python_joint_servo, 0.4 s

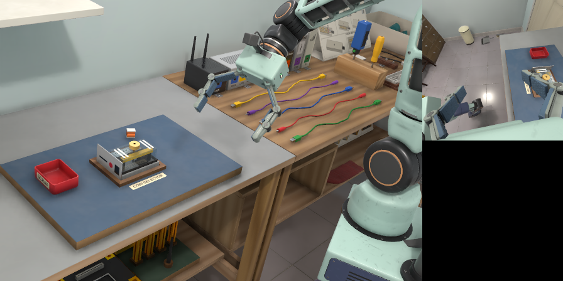R joints 25 1 1 127 48 71 51, 384 56 236, 16 69 -70, 98 -18 5, 138. Torso joints 286. Camera 83 977 757, 29 -81 -50, -90 -41 15
arm.servo_j([0.436, 0.018, 0.013, 2.213, 0.833, 1.241, 0.894])
arm.gripper.move(0.138)
torso.move(0.286)

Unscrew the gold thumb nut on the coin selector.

arm.servo_j([0.282, 0.192, 0.038, 1.953, 0.545, 1.200, 1.215])
